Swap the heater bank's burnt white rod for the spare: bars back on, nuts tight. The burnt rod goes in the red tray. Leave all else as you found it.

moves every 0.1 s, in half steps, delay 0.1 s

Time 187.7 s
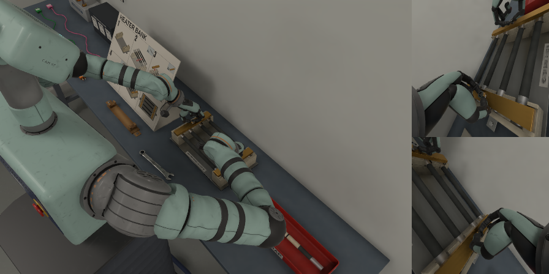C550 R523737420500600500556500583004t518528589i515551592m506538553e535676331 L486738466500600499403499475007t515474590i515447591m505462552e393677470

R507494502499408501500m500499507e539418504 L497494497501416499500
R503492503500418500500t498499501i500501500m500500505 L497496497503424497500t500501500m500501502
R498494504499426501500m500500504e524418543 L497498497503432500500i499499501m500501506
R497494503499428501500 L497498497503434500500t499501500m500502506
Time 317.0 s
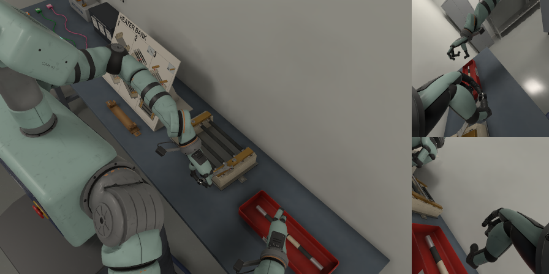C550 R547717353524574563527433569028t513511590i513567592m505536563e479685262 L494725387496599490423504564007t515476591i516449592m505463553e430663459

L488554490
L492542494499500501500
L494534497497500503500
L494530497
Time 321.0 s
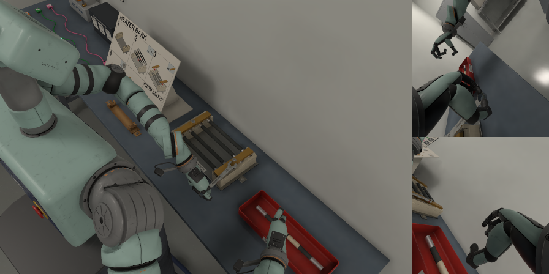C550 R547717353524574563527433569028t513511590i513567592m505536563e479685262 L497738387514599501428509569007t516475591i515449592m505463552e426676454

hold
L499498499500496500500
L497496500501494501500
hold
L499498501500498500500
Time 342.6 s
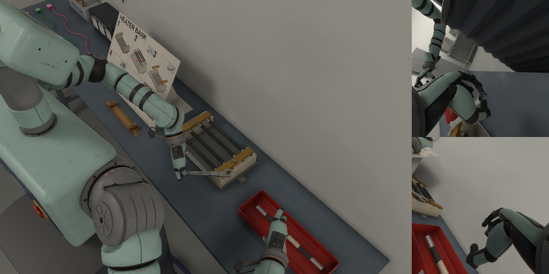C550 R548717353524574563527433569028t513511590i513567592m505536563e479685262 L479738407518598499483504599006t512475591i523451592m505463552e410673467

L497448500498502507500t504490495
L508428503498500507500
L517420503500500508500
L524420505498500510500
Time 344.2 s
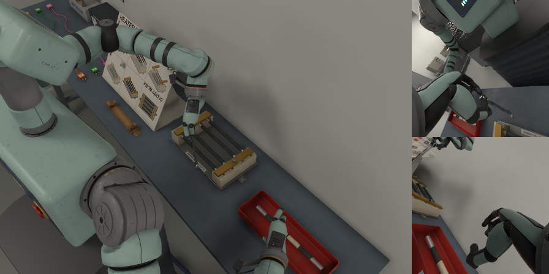C550 R547717353524574563527433569028t513511590i513567592m505536563e479685262 L485694414500600496523504597007t516476591i515449592m505463552e427645467

L440502515501554501500
L440504515501554501500
L446524506500546503500
L452550495500534503500
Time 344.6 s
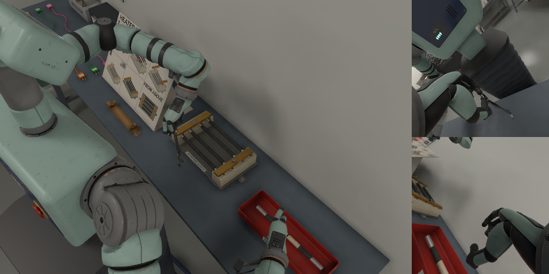C550 R548717353524574563527433569028t513511590i513567592m505536563e479685262 L473695417498600496559504580007t516476591i515449592m505463552e426646468

L465562489500520500500
L473564492
L468552510
L458536531
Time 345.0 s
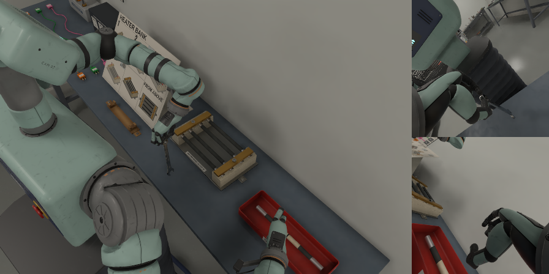C550 R548717353524574563527433569028t513511590i513567592m505536563e479685262 L467708416497600497569505572007t516476591i515449592m505463552e424653467

L449530542
L446534547
L446548547
L452560545
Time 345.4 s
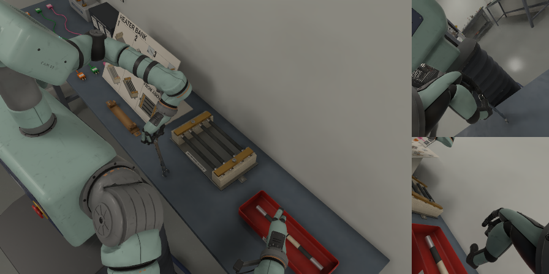C550 R547717353524574563527433569028t513511590i513567592m505536563e479685262 L455716426498600497569504573008t517476591i515449590m505463552e410659473

L457558542
L460558539
L463564531
L468566527
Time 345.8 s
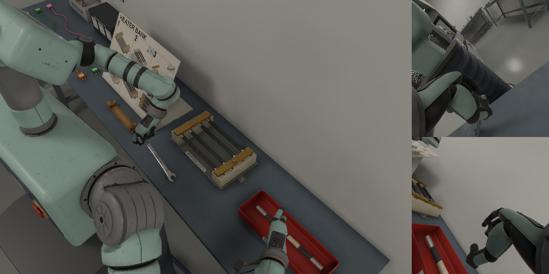C550 R548717353524574563527433569028t513511590i513567592m505536563e479685262 L446731434497600496569505573007t516476591i515450591m505463552e400667474

L474566522
L481562515
L490552510
L494540505
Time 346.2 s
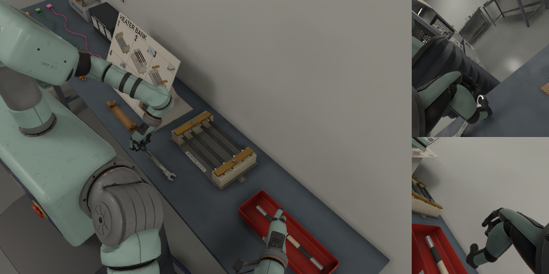C550 R547717353524574563527433569028t513511590i513567592m505536563e479685262 L441744438497600496569505573007t516476591i515450592m505463552e397673471

L494534503
L494530503
L496516501
hold
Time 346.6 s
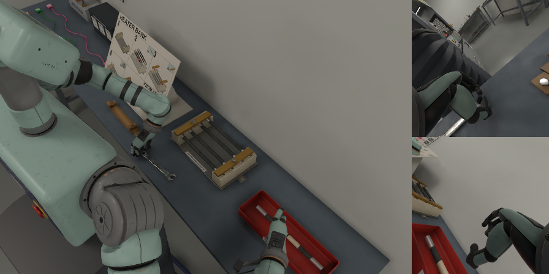C550 R547717353524574563527433569028t513511590i513567592m505536563e479685262 L440753439497600496569505573007t516475590i515449592m505463552e396678468

hold
Lt500496499i501504499
Lt499497500
Lt498501503i499500504m500501510
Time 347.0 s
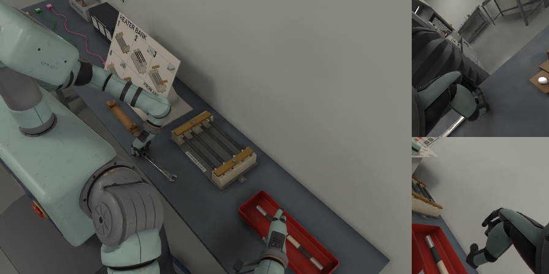C550 R547717353524574563527433569028t513511590i513567592m505536563e479685262 L440754439497600497569505573000t516467587i517458588m505463552e396679468

Lt499499503i499500503
Lt499498502
Lt500496501
Lt500499499
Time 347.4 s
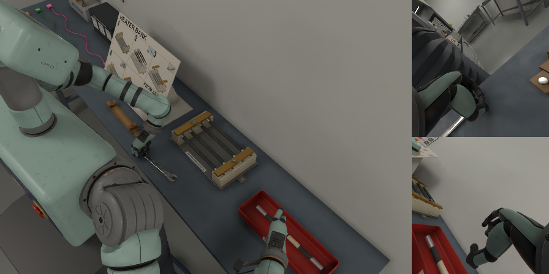C550 R547717353524574563527433569028t513511590i513567592m505536563e479685262 L440754439497600497569504573000t515467591i516457592m505464562e396679468

Lt501498498i501503498m500500499
Lm500500498
L496488501t500501500i500499500
L494472505t498510502i498487501m499500500
L493458507500496500500t497519501i498478501m500500502
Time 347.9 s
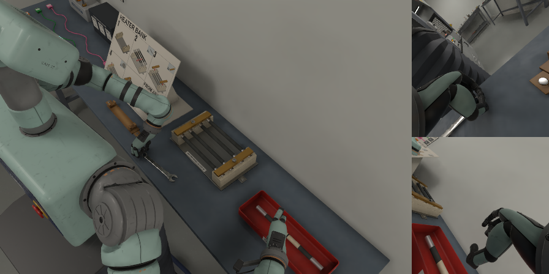C550 R548717353524574563527433569028t513511590i513567592m505536563e479685262 L440752440497600497569504572000t515467590i516457591m505464560e396677469

L493452507499490501500t498519501i497478500
L493440507497482503500t499514500
L493426507497474503500t500507499
L491422508491464502500
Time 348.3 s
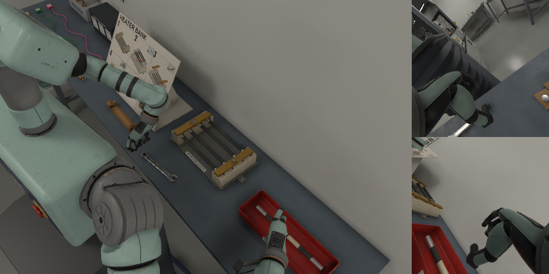C550 R547717353524574563527433569028t513511590i513567592m505536563e479685262 L439740441497600496561505579025t513487592i513434592m505464562e390669475

L487424512486456502500
L481438515482450501500
L478452515479446501500
L477460513477444502500
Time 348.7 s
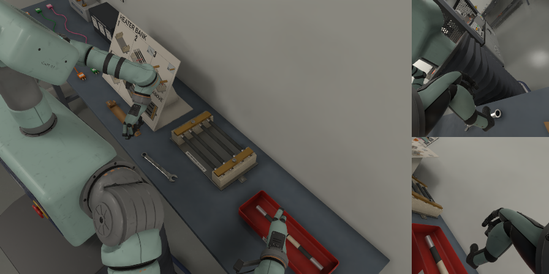C550 R548717353524574563527433569028t513511590i513567592m505536563e479685262 L436725443500599485530515594028t513488591i513433592m505464562e376661478

L477462513477444499500
L478462515477446499500
L477464513477446499500
L477464513477446499500
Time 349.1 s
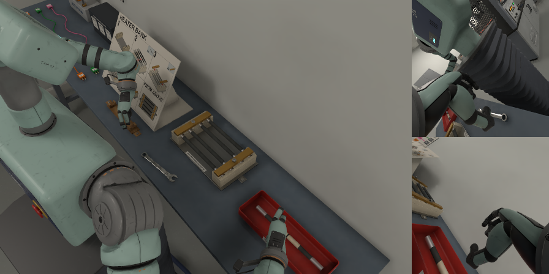C550 R547717353524574563527433569028t513511590i513567592m505536563e479685262 L432718446508596472495529596028t513489591i513433592m505464562e362658476

L477464513477446499500
L480468513480452499500
L483474511483460499500e443486474
L488482505489474500500e465498480
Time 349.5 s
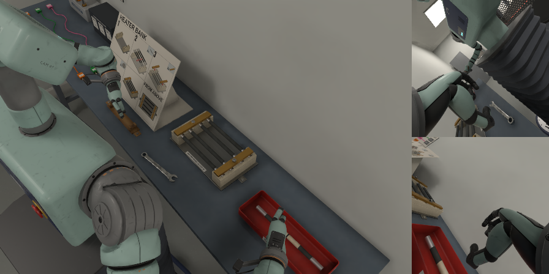C550 R547717353524574563527433569028t513511590i513567592m505536563e479685262 L427709448523590463456544579028t513489591i513433592m505464562e343652470

hold
hold
hold
hold
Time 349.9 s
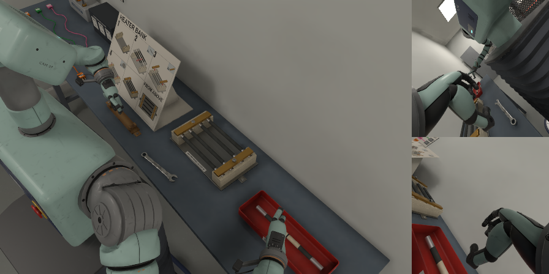C550 R547717353524574563527433569028t513511590i513567592m505536563e479685262 L426708449526588461451547573028t513489591i513433592m505464562e341652469

hold
hold
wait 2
L503498500
hold
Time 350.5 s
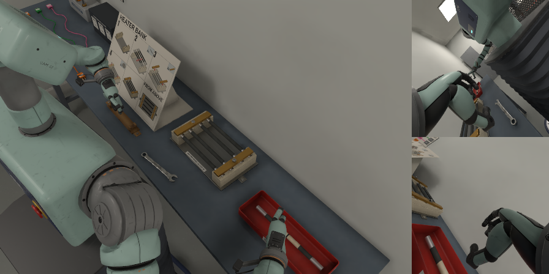C550 R547717353524574563527433569028t513511590i513567592m505536563e479685262 L427708449526588461451547573028t513489591i513433592m505464562e342652469

hold
hold
hold
hold
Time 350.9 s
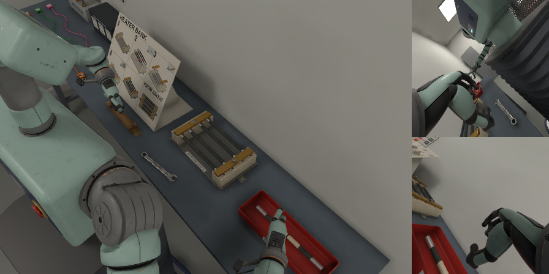C550 R547717353524574563527433569028t513511590i513567592m505536563e479685262 L427708449526588461451547573028t513489591i513433592m505464562e342652469

hold
hold
hold
hold
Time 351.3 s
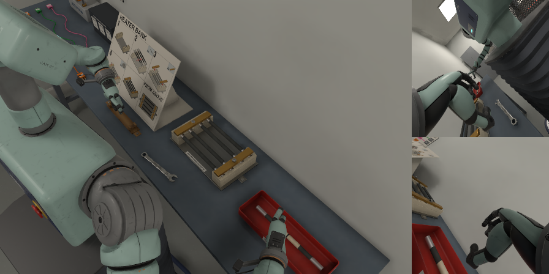C550 R547717353524574563527433569028t513511590i513567592m505536563e479685262 L427708449526588461451547573028t513489591i513433592m505464562e342652469

done
